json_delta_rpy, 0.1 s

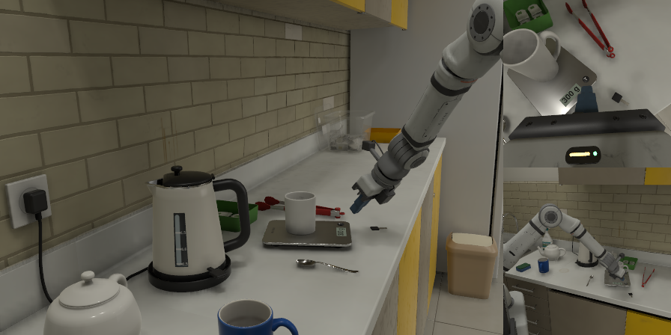R 27 -706 75, 21 -62 -76, -95 -31 -1, 0. Camera 634 267 438, -31 -93 -21, -94 33 -4

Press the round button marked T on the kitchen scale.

{"arm": {"position": {"x": 4.2, "y": -11.0, "z": -6.6}}}
